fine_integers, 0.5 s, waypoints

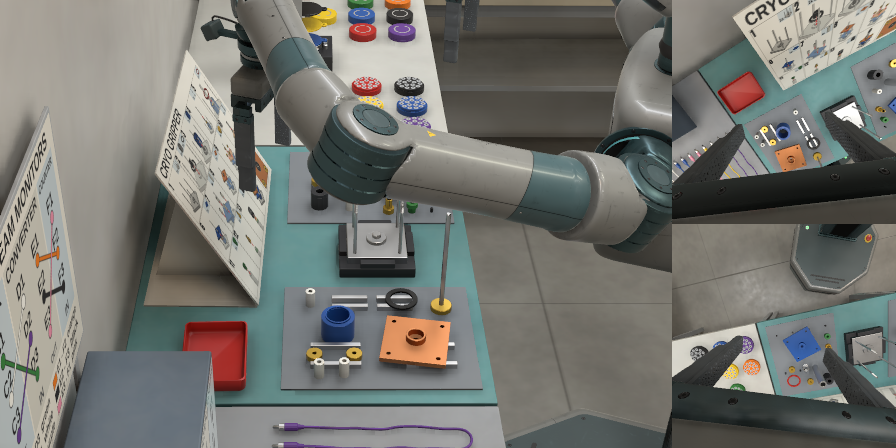R 445 -273 1071, 0 0 -100, 0 100 0, 128. L 613 246 1078, 0 0 -100, 0 -100 0, 128. Base. Camera 33 1567 1979, 27 -77 -58, -94 -34 1
44536,-27300,107055,-1,-31403,-4,12800,61317,24624,107844,-31414,-24,15,12800,0,0,0

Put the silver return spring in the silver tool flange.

44662,-27598,106956,-1,-31383,-44,12800,61448,24331,107851,-31388,-24,47,12800,-1434,2305,-1
